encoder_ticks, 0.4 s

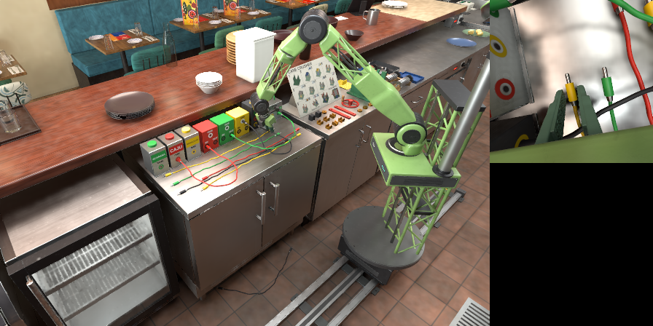R joints 10 45 110 -29 42 149, 739 -197 872, -28 -28 -92, -72 70 0, 21. Torso joints 656. Base. Camera 756 1445 1913, 6 -79 -61, -100 -7 -1
2160,2559,3300,1721,2530,3740,21,656,0,0,2048

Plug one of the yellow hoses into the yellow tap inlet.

2160,2560,3301,1720,2528,3742,0,656,0,0,2048
